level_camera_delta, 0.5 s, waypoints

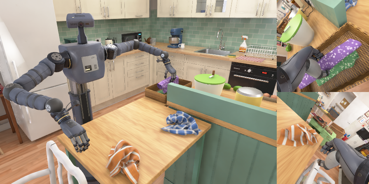R -264 555 675, 15 98 -10, 81 -18 -56, 29, tips 15 25 124, 21 69 125, 4 69 125, -12 69 122, -28 71 109. L 261 554 1550, -12 99 13, -69 -17 71, 41, tips 17 -15 125, 21 -71 126, 4 -70 126, -12 -68 122, -27 -65 109. Base. Camera 679, -1 40 92, 100 2 0

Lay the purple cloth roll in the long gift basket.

R500500500500500500501t500500500i500500500m500500500r500500500l500500500 L500561498500504500486t500481497i500511498m500506499r500503500l500500500 B500500500
